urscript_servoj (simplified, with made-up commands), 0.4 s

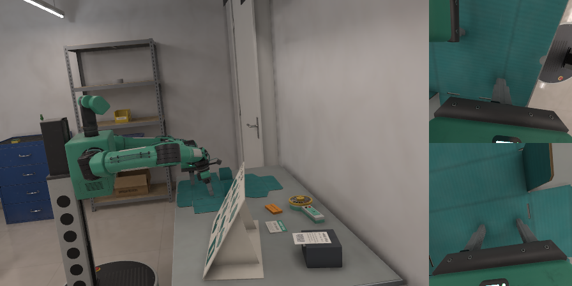R joints 100 33 -110 100 83 -71 76, 629 -143 16, 21 -3 -98, -13 -99 0, 70. L joints 79 18 -81 97 81 -97 -20, 551 -3 33, 0 -1 -100, -99 13 0, 0. Torso joints 486. Base. Camera 347 -1884 647, 18 96 -21, 98 -20 -9
right: servoj([1.7408, 0.5734, -1.9178, 1.7405, 1.4518, -1.2368, 1.3262])
right: rq_move(92)
left: servoj([1.3873, 0.3097, -1.4080, 1.6874, 1.4090, -1.6877, -0.3428])
left: rq_move(255)
set_torso([0.486])
set_base([0.000, 0.000, 0.0000])

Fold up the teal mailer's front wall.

right: servoj([1.7161, 0.5704, -1.9292, 1.7312, 1.4415, -1.2151, 1.3206])
left: servoj([1.3670, 0.3629, -1.4192, 1.9029, 1.4214, -1.7001, -0.1800])
set_torso([0.485])
set_base([0.000, 0.000, -0.0002])
